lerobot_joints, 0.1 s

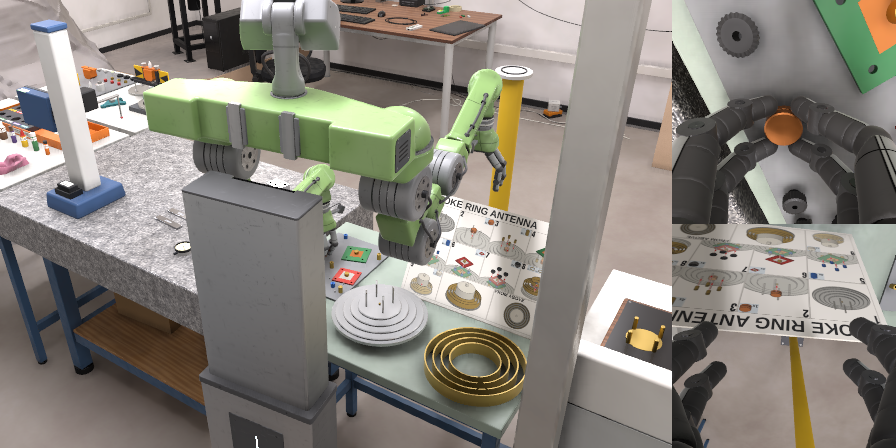R joints 2 26 84 6 111 158 19, 590 -214 345, 0 0 -100, 0 100 0, 100, tips 18 -58 146, 18 58 147, -18 58 147, -18 -58 147. L joints 5 1 48 43 37 -111 97, 541 235 22, 0 0 -100, -41 -91 0, 9, tips 18 12 146, 18 -13 146, -18 -12 146, -18 12 146. Torso joints 827. Base. Camera -971 -641 1139, 76 41 -50, 47 -88 -2
{"right_j1.pos": 1.8, "right_j2.pos": 25.7, "right_j3.pos": 84.4, "right_j4.pos": 6.4, "right_j5.pos": 111.0, "right_j6.pos": 158.2, "right_j7.pos": 19.3, "right_grip.pos": 79, "right_thumb_x.pos": 18.4, "right_thumb_y.pos": -58.1, "right_thumb_z.pos": 146.4, "right_index_x.pos": 18.4, "right_index_y.pos": 57.9, "right_index_z.pos": 146.9, "right_middle_x.pos": -18.4, "right_middle_y.pos": 57.9, "right_middle_z.pos": 146.9, "right_ring_x.pos": -18.4, "right_ring_y.pos": -57.8, "right_ring_z.pos": 146.9, "left_j1.pos": 4.8, "left_j2.pos": 1.0, "left_j3.pos": 47.9, "left_j4.pos": 42.6, "left_j5.pos": 36.5, "left_j6.pos": -111.4, "left_j7.pos": 97.3, "left_grip.pos": 7, "left_thumb_x.pos": 18.3, "left_thumb_y.pos": 12.3, "left_thumb_z.pos": 146.3, "left_index_x.pos": 18.4, "left_index_y.pos": -12.8, "left_index_z.pos": 146.1, "left_middle_x.pos": -18.4, "left_middle_y.pos": -12.4, "left_middle_z.pos": 145.9, "left_ring_x.pos": -18.4, "left_ring_y.pos": 11.8, "left_ring_z.pos": 145.9, "t1.pos": 827.2, "forward.pos": 0.0, "left.pos": 0.0, "turn_left.pos": 0.0}

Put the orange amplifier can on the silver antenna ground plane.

{"right_j1.pos": 1.7, "right_j2.pos": 25.7, "right_j3.pos": 84.4, "right_j4.pos": 6.4, "right_j5.pos": 111.0, "right_j6.pos": 158.2, "right_j7.pos": 19.3, "right_grip.pos": 80, "right_thumb_x.pos": 18.4, "right_thumb_y.pos": -58.3, "right_thumb_z.pos": 147.1, "right_index_x.pos": 18.4, "right_index_y.pos": 58.2, "right_index_z.pos": 146.9, "right_middle_x.pos": -18.4, "right_middle_y.pos": 58.2, "right_middle_z.pos": 146.9, "right_ring_x.pos": -18.4, "right_ring_y.pos": -57.5, "right_ring_z.pos": 146.9, "left_j1.pos": 4.8, "left_j2.pos": 1.2, "left_j3.pos": 47.7, "left_j4.pos": 42.5, "left_j5.pos": 36.3, "left_j6.pos": -111.3, "left_j7.pos": 97.3, "left_grip.pos": 0, "left_thumb_x.pos": 18.3, "left_thumb_y.pos": 1.7, "left_thumb_z.pos": 141.5, "left_index_x.pos": 18.4, "left_index_y.pos": 2.4, "left_index_z.pos": 139.5, "left_middle_x.pos": -18.4, "left_middle_y.pos": 2.3, "left_middle_z.pos": 139.3, "left_ring_x.pos": -18.4, "left_ring_y.pos": -2.9, "left_ring_z.pos": 139.1, "t1.pos": 827.1, "forward.pos": 0.0, "left.pos": 0.0, "turn_left.pos": 0.0}
